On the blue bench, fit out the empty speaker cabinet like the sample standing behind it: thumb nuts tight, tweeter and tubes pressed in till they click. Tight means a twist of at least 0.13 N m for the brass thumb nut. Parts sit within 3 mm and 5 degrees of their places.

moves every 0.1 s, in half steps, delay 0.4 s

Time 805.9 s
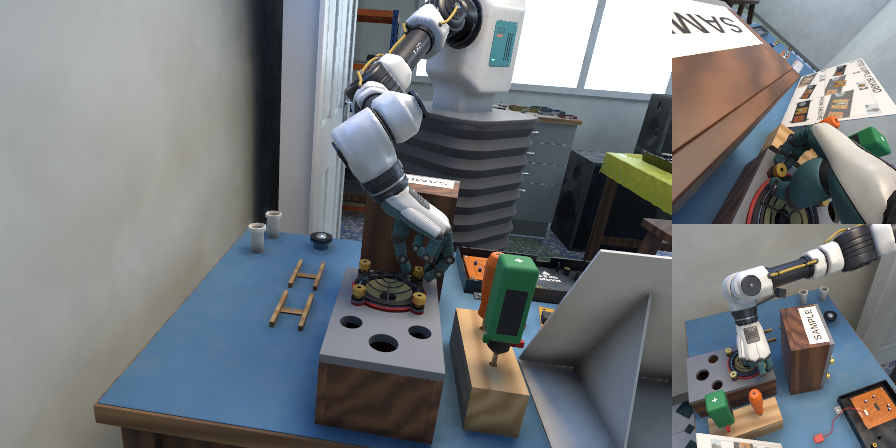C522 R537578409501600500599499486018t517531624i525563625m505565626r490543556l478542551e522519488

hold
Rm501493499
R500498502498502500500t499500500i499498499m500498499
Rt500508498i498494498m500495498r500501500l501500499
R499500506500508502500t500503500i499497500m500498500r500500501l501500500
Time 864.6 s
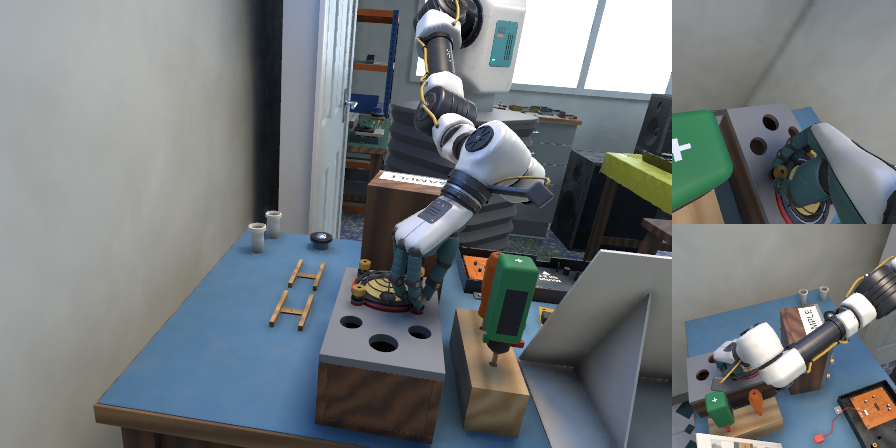C522 R535578388500600500411500455009t512534624i524557626m506559626r490541558l479540552e557527482

R503496504t500498500i500501500m500503500l500500499
Rt500496500i500504500m500505500
Rt502495500i500507500m500506500r500500502l501500502
Rt503498500l500500502
Ri500503500m500501500r500499506l501499505
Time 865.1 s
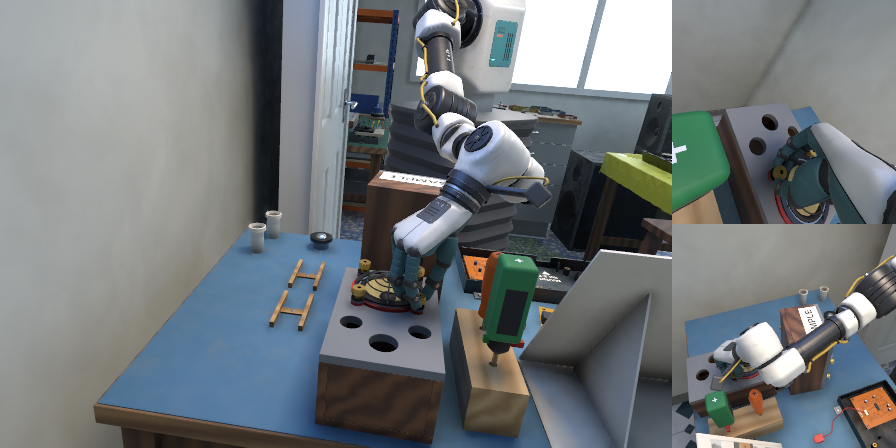C522 R534578388500600500411500455011t511532624i524559626m507559626r490541558l478540553e557527482

Ri499500500
Rt501501500r500500504l501499504
R501496504r500500502
Ri500499500r500500502l500500502
hold
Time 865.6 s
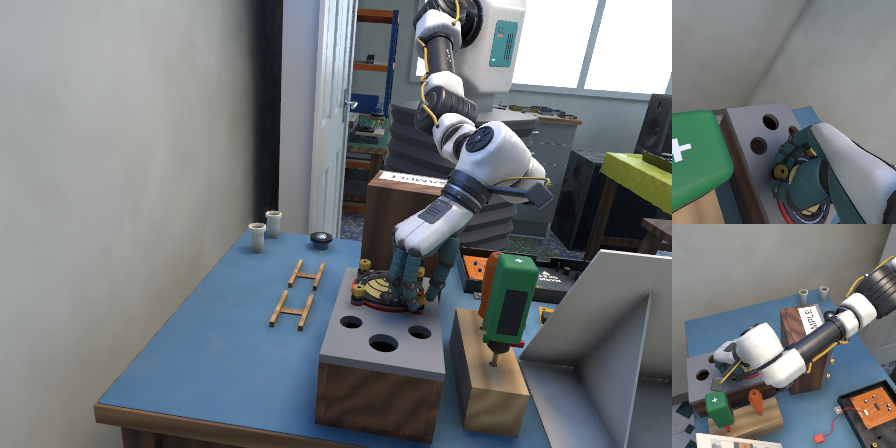C522 R535578388500600500411500455021t514529624i524565626m507565626r490540562l478540556e557527482

hold
R501496504500468500500
R499496504500436500500
R497496507500414500500
R497494507500410500500
R499494504500408500500
R501496504500410498500
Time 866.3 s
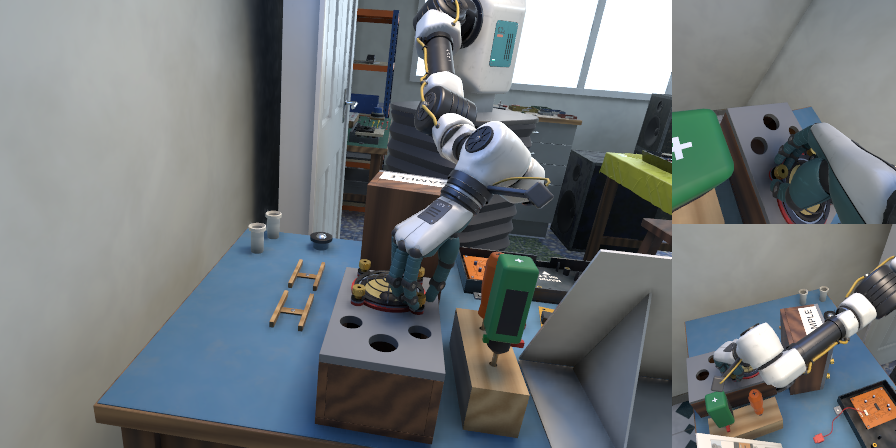C522 R535578388500600500413500450019t515530624i524564626m507564626r490540566l478539559e556528483

R502494502498438498500
hold
hold
hold
R501496504500500500500
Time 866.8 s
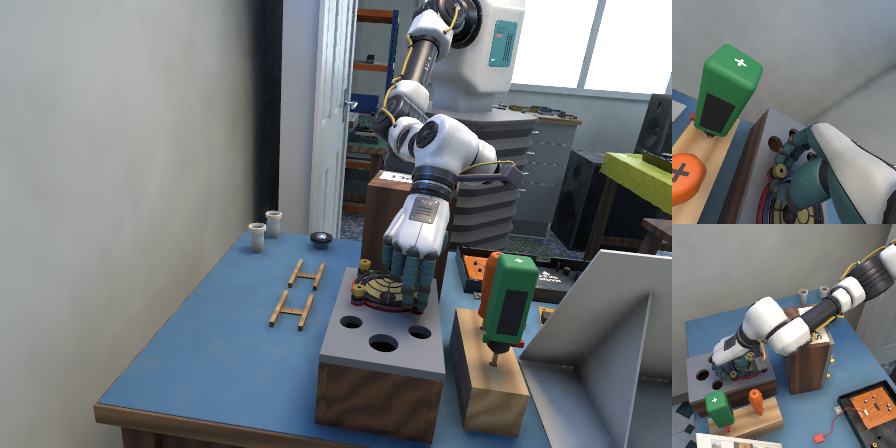C522 R534578389499600501468500405019t515530624i524564626m507564626r490540566l479539560e535534493

hold
hold
Rt500504500i500494500m500494500
hold
R500498502500502500500t500504500i500494500m500494500
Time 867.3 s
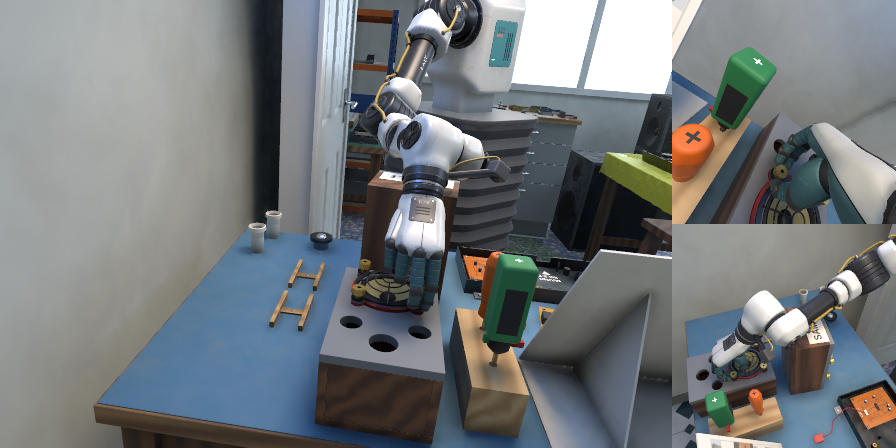C522 R535578389500600500480500402019t515530624i524564626m507564626r490540566l478539560e532533494

Rt500504500i500499499m500499499
R501498504t500503499i499496499m500497499
R501498504500502500500t501508498i499495498m499496498r500501498l501500498
R501496504t501511496i499492498m499493497r500500497
Rl501500497
Rt501511497i499492498r500500497
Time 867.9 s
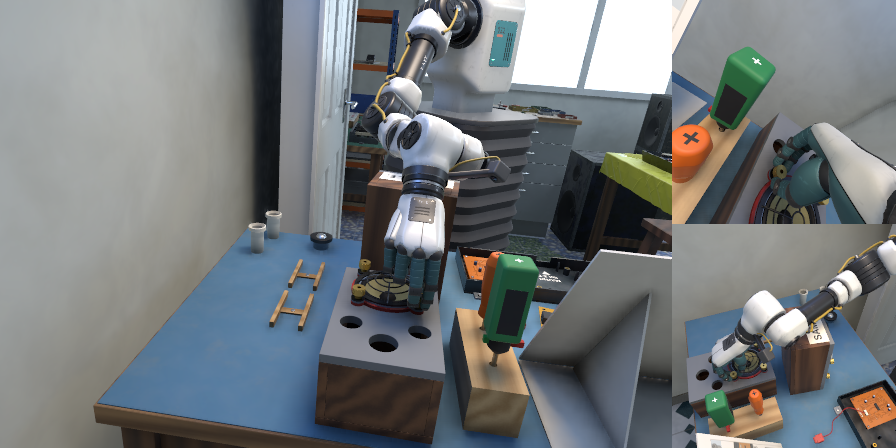C522 R534578389500600500479500402012t515532625i524560626m507559626r490540566l478539560e532533494

Rt502511497r500500497l501500497
hold
Rt503516494i497490496m500491496r500500497l500500498
Rt503519493i497489496m500490496l500500498
Rm500489496r500501497l500500498
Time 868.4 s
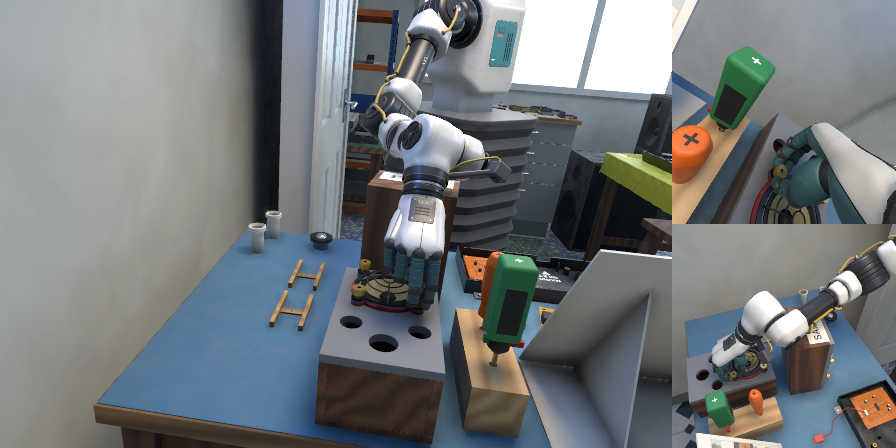C522 R534578389500600500479500402010t514534624i525558626m506559625r490540562l479539557e532533494

Rt503519493i497488496l500501498
Rr500501498
hold
Rt504519493r500501499l500501499
Rt504523491i498486494m499488494
Rt505527489i497484494m499486493l500501499
Rr499501499
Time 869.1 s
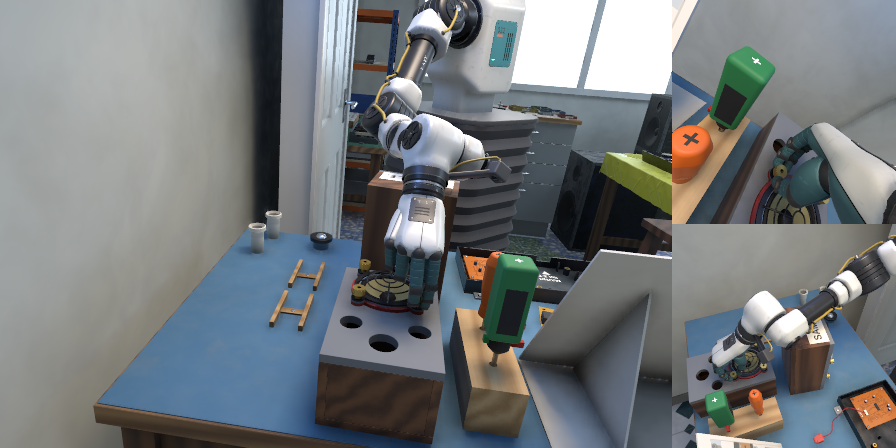C522 R534578389500600500479500402009t514535624i524558626m507558626r490541557l479540552e532533494

R501496504t505527488m498486493
Ri496485494r499501499
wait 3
R499496504500508500500t506522491i497487494m500488494
R501496504500524500500t506518493i498489495m500490495
R500496502502562500500t505516495i498490496m500491496
R502496502502594500500t505515495m499492496
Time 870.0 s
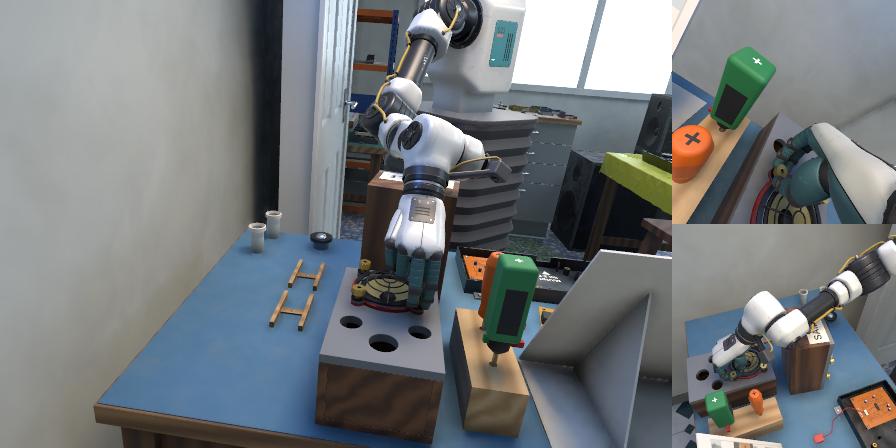C522 R535578389500600500479500402007t514535624i524558626m506558626r489542556l478542551e532533494

R502496502500606500500
R504496501498596502500t506516495i497491497
R500496502500584502500t506518494i497491497m500491496
R501496504500554502500t508521492i497491496m500489495
Ri498492497
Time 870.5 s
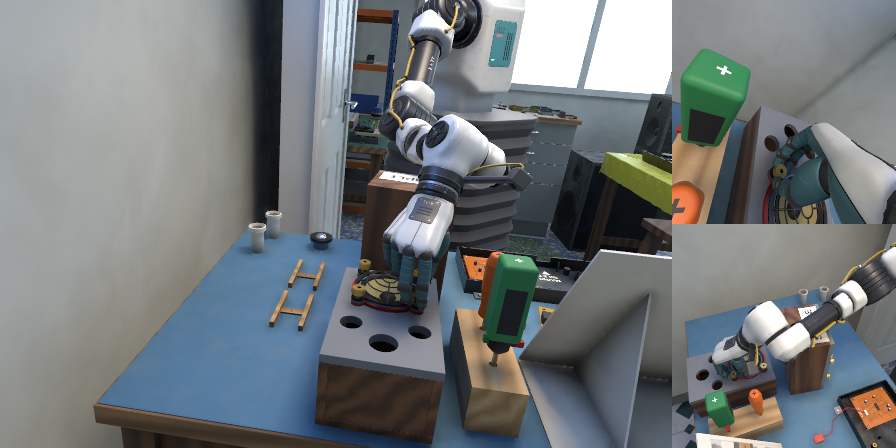C522 R534578389501600500440501420008t514534624i525557625m506557625r489542556l478542551e541534491

Rt511520493i498493497
Rm499487494
R499496506500502500500
Rt512519493
hold
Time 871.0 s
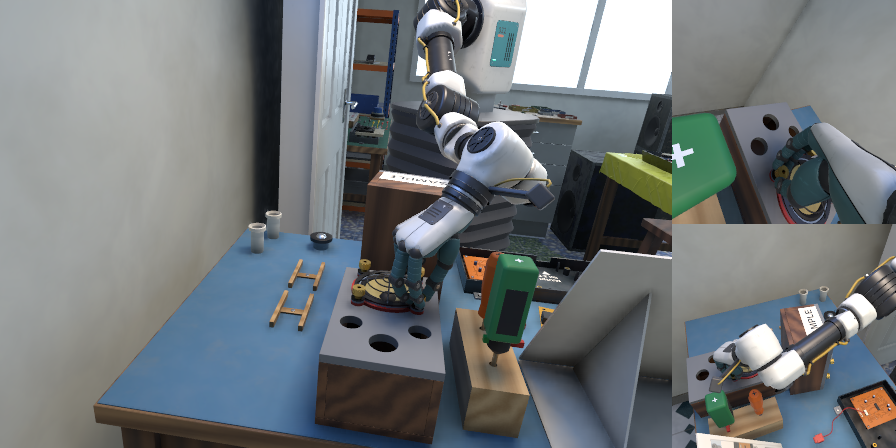C522 R535578388500600500410500456007t511535624i524554625m506559626r489542556l478542551e558526481

Rt506509498i499497499m500494498
R499496506500500500500t499500500i500499500m500499500
Rt500498500i500502500m500502500
R499496506500498500500t500496500i500504500m500504500
Rt501496500i500505500m500504500
Rm500503500
R497496505500482500500i500503500
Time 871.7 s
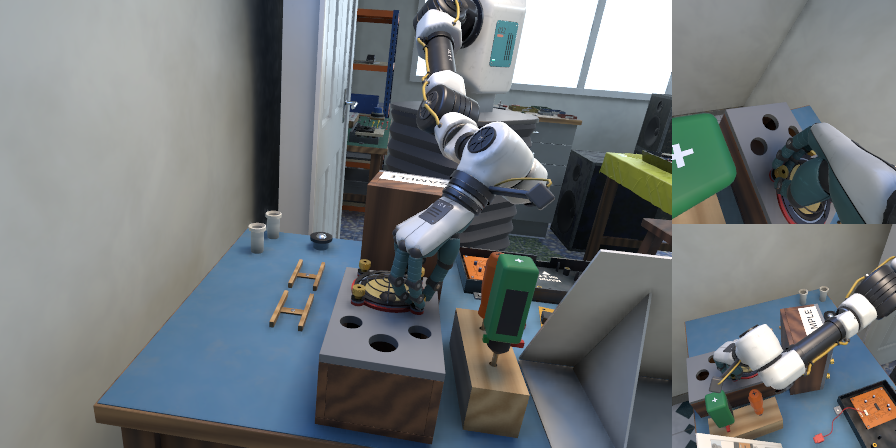C522 R535578388500600500410500457009t510534624i525555625m505560626r489542556l478542551e558526481

R499496504500452500500
R499494504500424500500
R501494506500408498500t502500500i500502500r500499504l501499503
R501494504500402498500t503500500i499502500m501500499r500499505l501498505
R501496504500402498500t503500500r501499504l500499504
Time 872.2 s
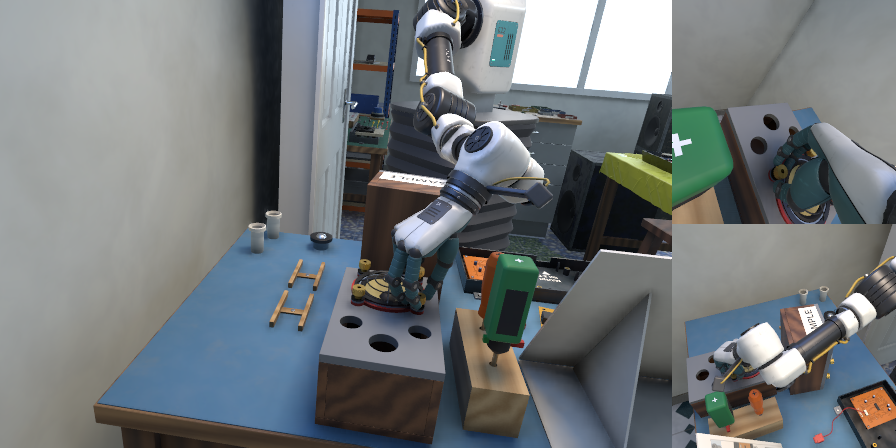C522 R535579388500600500413500450018t511530624i525561625m505565626r489542556l478542551e557527482

R500494502498412498500t503500500r501499506
R500494502498444498500i500501500r500499505l501499504
Rl501499504
R500496502500496500500
Rr500500501
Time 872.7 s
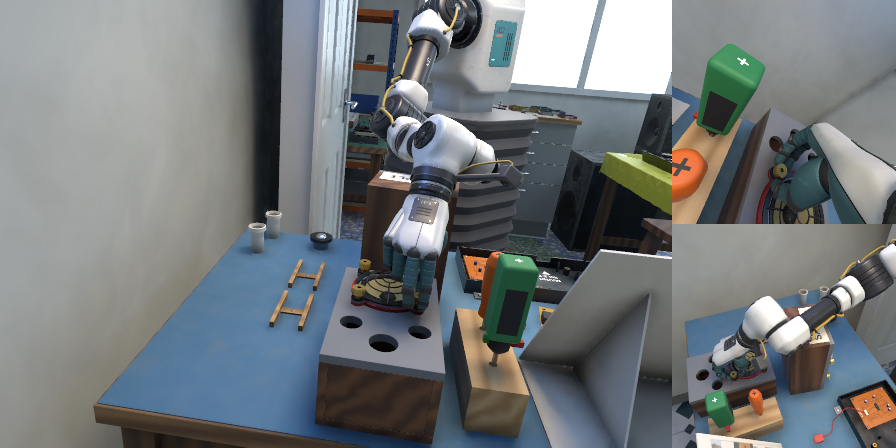C522 R534579389500600501471501404019t514530624i524563625m506564625r490541561l478540555e536534492

hold
hold
hold
R501498504m500499500
R501500504
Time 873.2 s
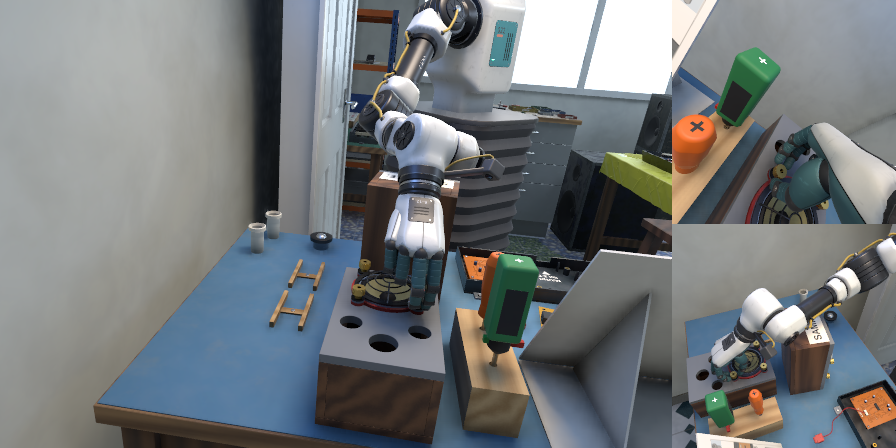C522 R534578389500600500487500401019t516531624i524564625m506565625r490540566l478539560e530533494

hold
R498498502
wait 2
R501498504i500499500m500498500
R503498504t499502500i500496500m500495500
R503498504500502500500
R503496504t499502501i500496500m500496500
R503496504500502500500t499502501i500496500
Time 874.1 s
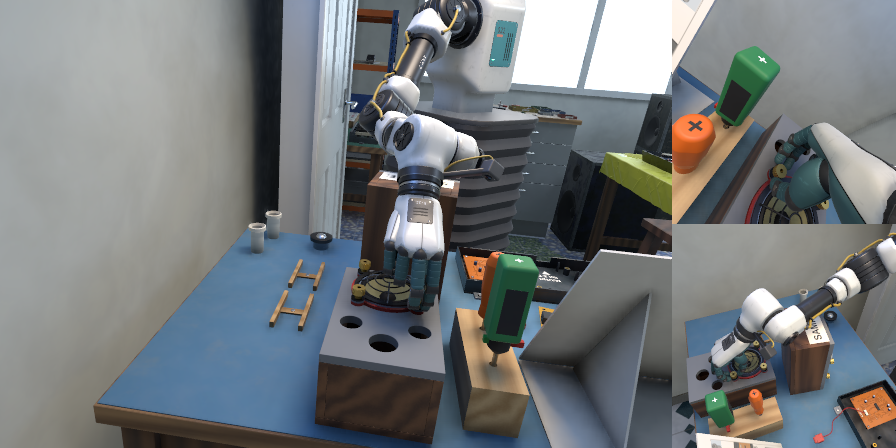C522 R534578389500600500487500401018t516531624i524564625m506564625r490540566l478539560e530533494

R503496504500504500500t499503500
R503498504500520500500t500505499i499497499m500497499
R503498504500540500500t501518494i498491497m499490496r500500498l501500498
R502498502500574500500t500507498i499496499m500497499r500500499l501500500
R502496502500600500500t502516494i498492497m500492496r500500497l500500498
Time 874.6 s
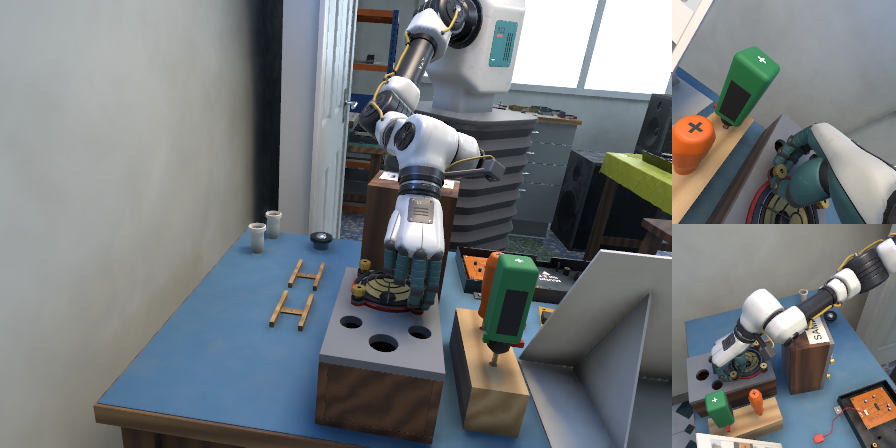C522 R534578389500600500486500401012t516533625i524560626m506559625r490540566l478539560e531533494

R504496501500606500500t505525489i497487495m500489494r500500497l500500497
R504496499500594502500t506523491i497488496m499490495
R502496500500584502500t508520492i498489496m499490495r500500497
R500496502500556502500t510519493i498491497r500500497l501501498
Rt512518494i498494498m500491496l501501498
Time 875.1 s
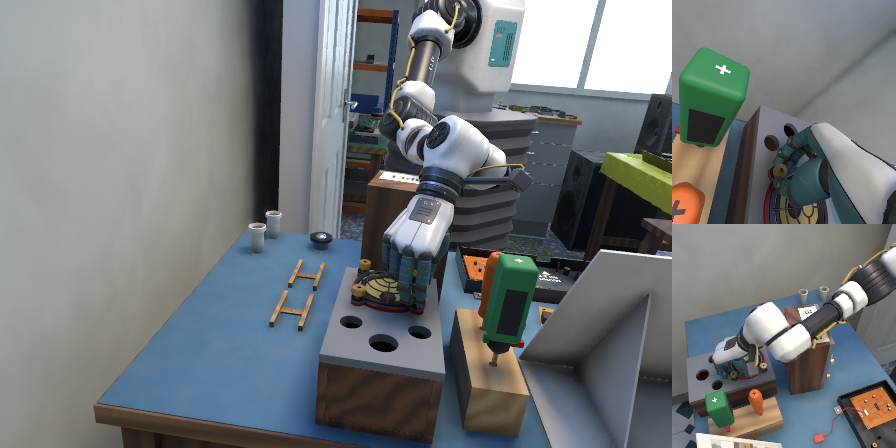C522 R534579389501600500439501421008t512535624i524558625m506558625r490540564l479539558e541534491

R499494504t511514496m500490496r500501497l501501498
Rt505512496m500494498r500501497l500500498
Rt504511497i499496499m500495498l500500498
Rt504510497i499497499m500495498r500500499
Rt504504499i499501500m500499499r500499502l500500502
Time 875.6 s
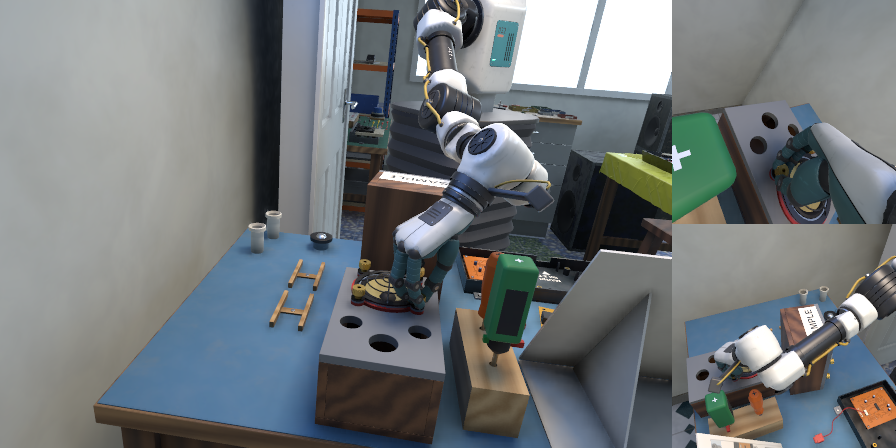C522 R535579388500600500409500458002t512539623i523554624m506556624r490540560l479540554e558526481

Rt504496500i500507500m500504499r500499504l500499504
Rt504493501i500509501m500505500r500499508l500499507
Rt505493501i500508501m501505500
Rt504495500i500505500r500501504
Rt501498500i500501500m500501500r500500502
Rr500500501
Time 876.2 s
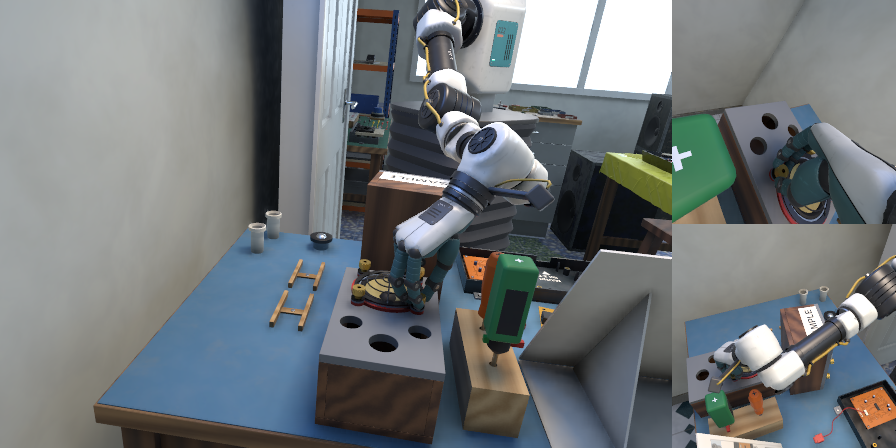C522 R535579388500600500409500458008t511535624i524557625m506560625r490540559l479540554e559525481

Rt499501500
hold
hold
hold
hold
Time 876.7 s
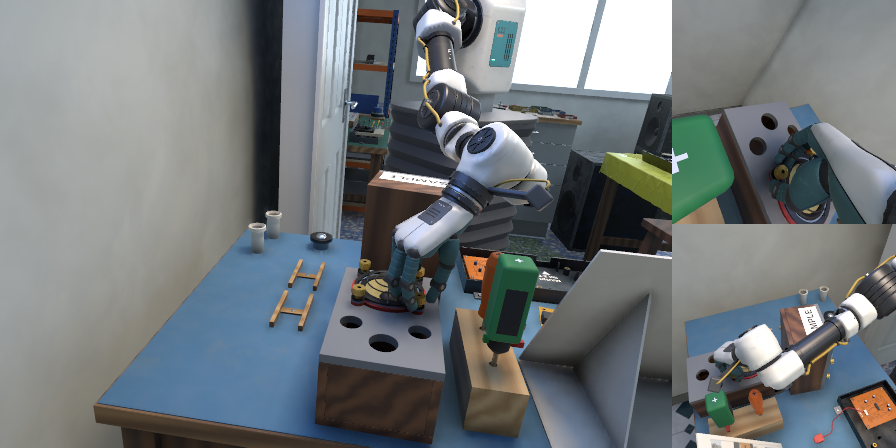C522 R535579388500600500409500458021t515529624i524564626m506565625r491540566l479539559e558525481

R501494506
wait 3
R501496504500472500500i500499500
R501496504500440500500
R497496507500416500500
R497494507498406498500
R499494504498400498500
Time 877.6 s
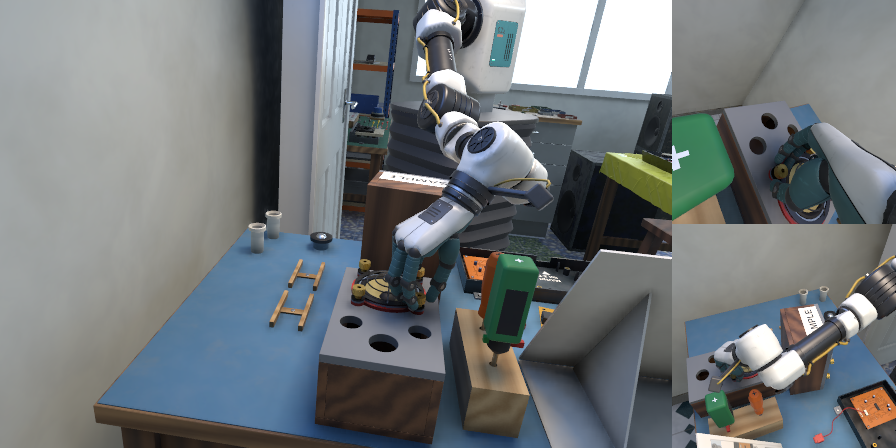C522 R535579388500600500409500458020t515529624i524564626m506565625r491540566l479539559e558526481

R501494504500398500500
R500494502500418500500
R500494502498454498500
R500496502498484498500
hold
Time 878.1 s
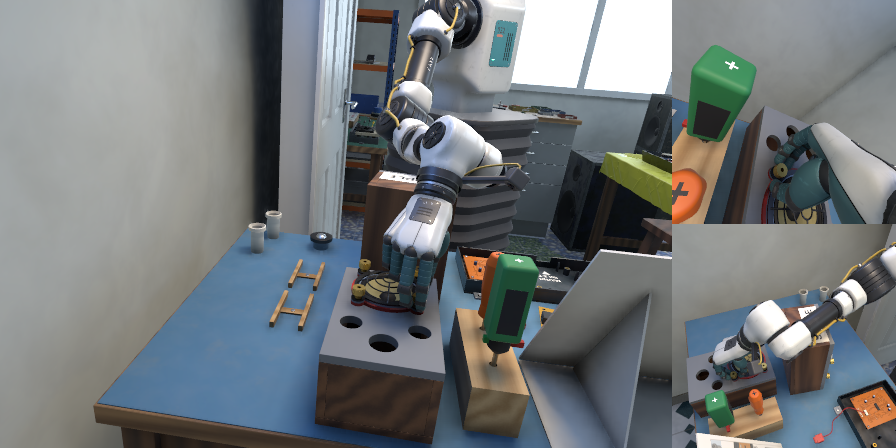C522 R534579389500600500459500409020t515529624i524563626m506564625r491540566l479539559e539535492

Rt499500500
hold
hold
R500498502
hold
R500498502
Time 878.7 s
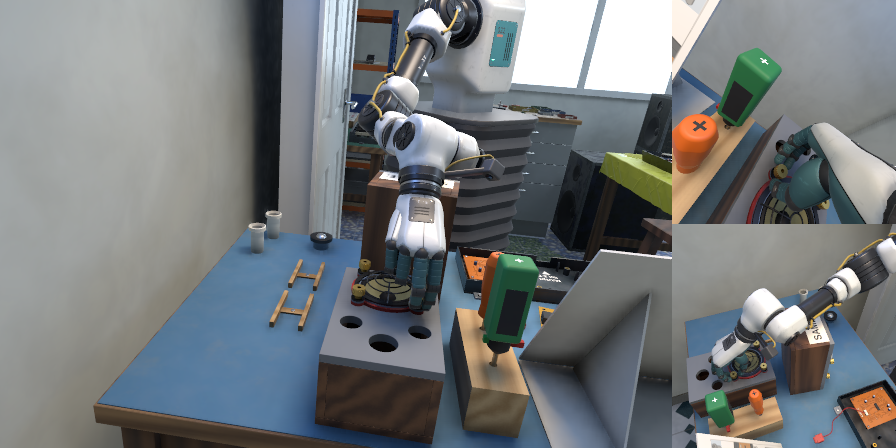C522 R535578389500600500487500401019t516530624i524563626m506564625r491540566l479539559e530533494

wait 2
R501492504t499499500i500501500
R501484504
R501466506500496500500
R503454507500490500500
R506456511500478500500
R511468516500466502500
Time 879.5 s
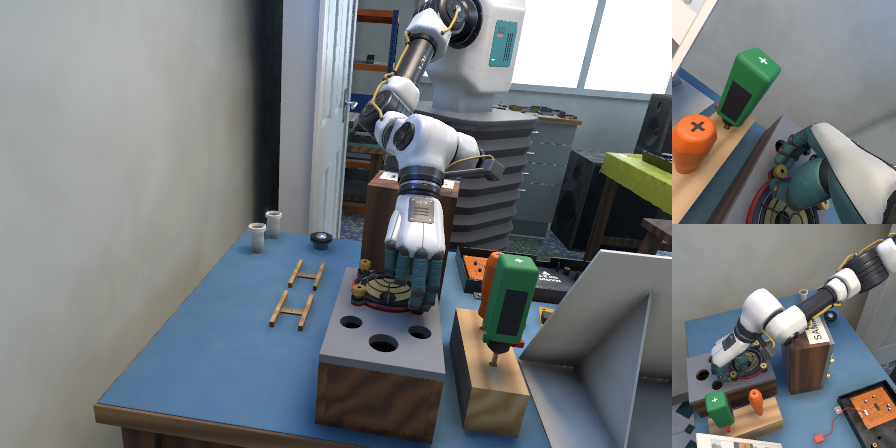C522 R534578389500600500487500401019t516530624i524564626m506564625r491540566l479539559e530533494

R512478520500458502500
R512482520498456500500
R508488521498456500500
R504490522498458500500
R501494524498458500500
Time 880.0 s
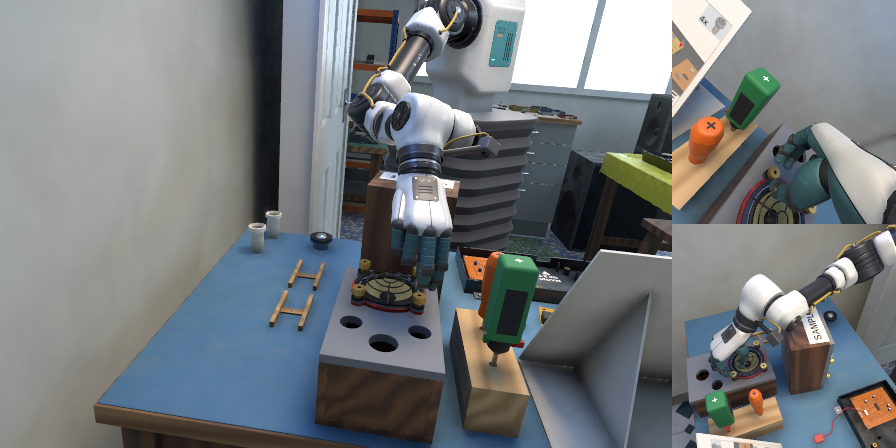C522 R536571391499600500504500400020t515529624i524564626m506564625r491540566l479539559e524530495

R499496525496458499500
R497500525496456499500
R497500525496456501500
R497500525496458501500
R497502525498458500500
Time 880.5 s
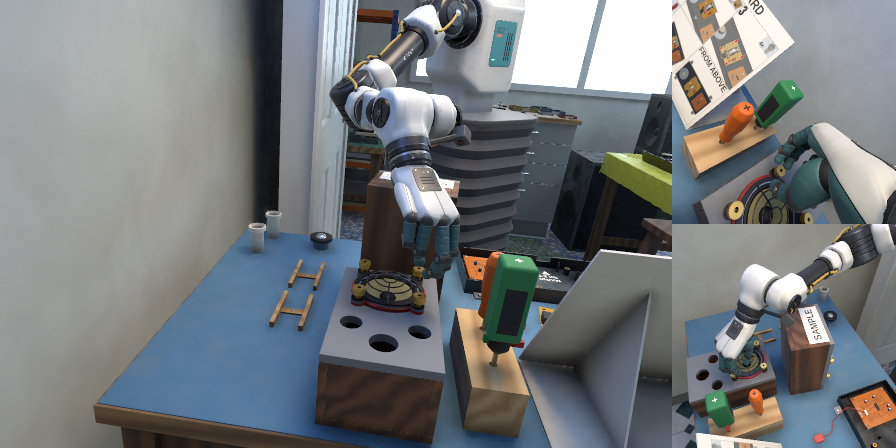C522 R537569395499600498538498408020t515529624i524564626m506564625r491540566l479539559e514524497

R499502527500458500500
R501500526502456500500
R503498528504456501500
R503500528505456503500
R508500529507458505500
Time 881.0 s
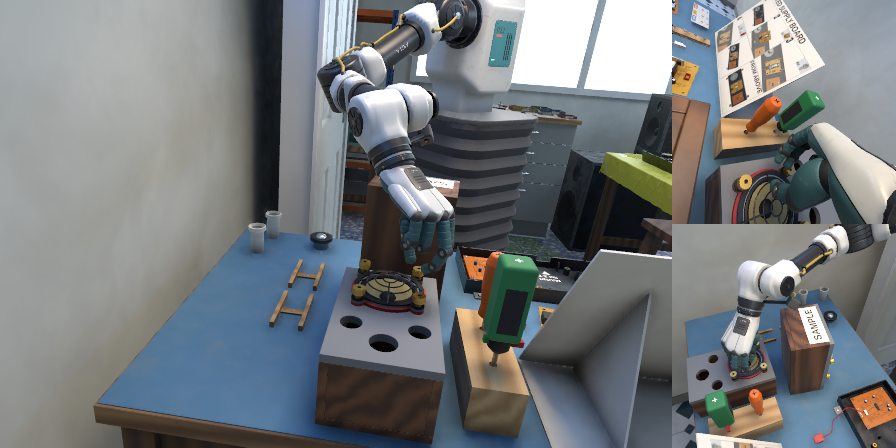C522 R536570401500600495568496427020t515529624i524564626m506564625r491540566l479539559e507516499

R510504529507460507500
R509510525507466505500
R506516519505472505500
R504512511
R503504507
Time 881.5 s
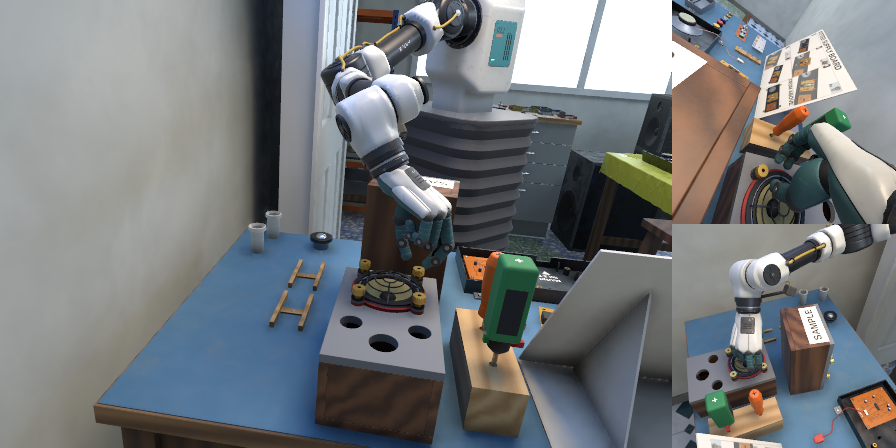C522 R536571407499600498589500455020t515529624i524564626m506564625r491540566l479539559e509515496

R501496504500498500500
hold
R501496504500500500500
R503500504t500501500i500499500m500499500
R504506501
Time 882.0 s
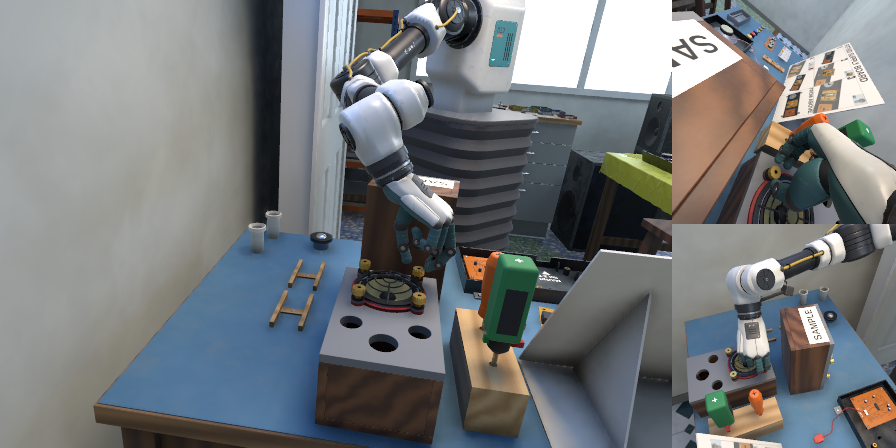C522 R537574410497600501595503470020t515529624i524564626m506564625r491540566l479539559e514518493

R504512501
R503514504
R503512504
R501508504
R500504502
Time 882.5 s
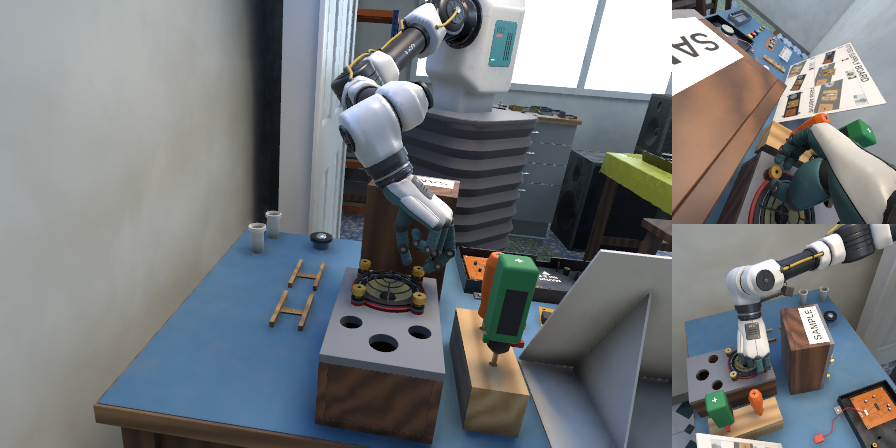C522 R537575410497600501595503470019t515530624i524564626m506564625r491540566l479539559e515519493

hold
hold
R503496504
hold
hold
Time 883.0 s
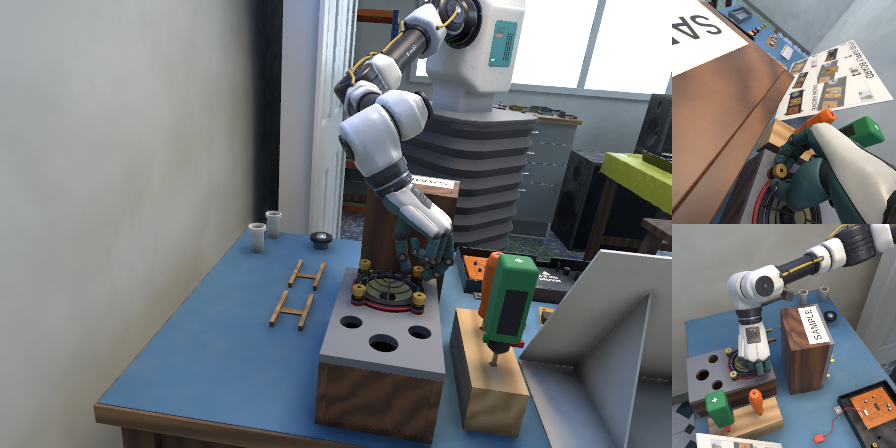C522 R537578409497600501595503470018t515530624i524564626m506564625r491540566l479539559e516520493

hold
hold
R503496504
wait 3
Rt500504500i500494500m500495500
R501496506
R501496506500502500500m500495500
Rm500499500
R501496504500502500500t501510497i499493497m500495497r500501499l500500499
R501496504500504500500t502521492i498488495m500490494r500500497l500500497
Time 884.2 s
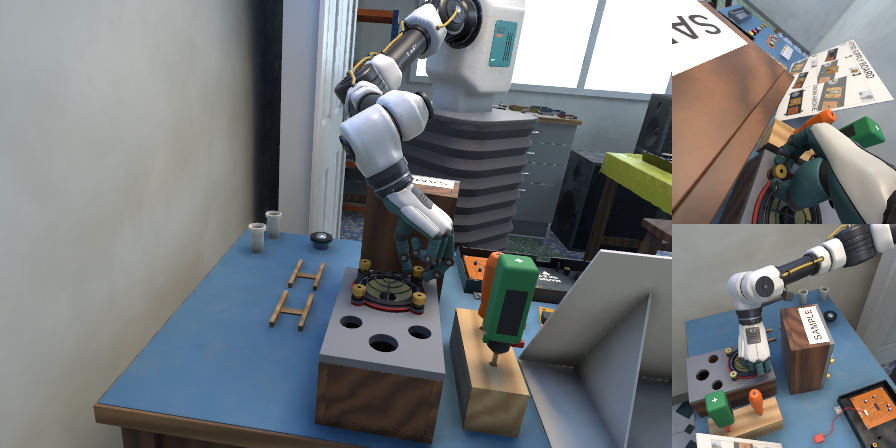C522 R538578409497600501595503470015t516532624i524561626m506561625r491540566l479539559e517520493

R501496504500520500500t503528488i497485494m499486493
R501494504500538502500t503527488r500500497l501500497
R501494504500556502500t502520492i497489496m499490496r500500497l501501498
R501494504498568500500t503518493i497490496m500491496l501501498
R500494502498576500500t504517494m501491496r500500497l500500498
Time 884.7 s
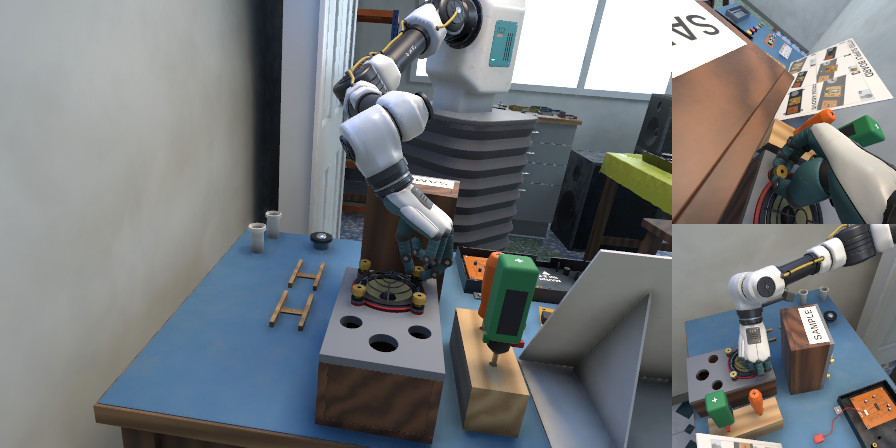C522 R538578410497600501595503468008t516535624i524557625m506558624r491540564l479539558e516520493

R500494502498576500500t505518493l500500498
R502494502500576500500t507519493i498489496m500488495r499500497l500500498
R502494502500576500500t509521492m499486494l500501498
R500494500498566500500t512520492m499485493r500501498
R500494500498540500500t513519493i498494498m499486494l500501499
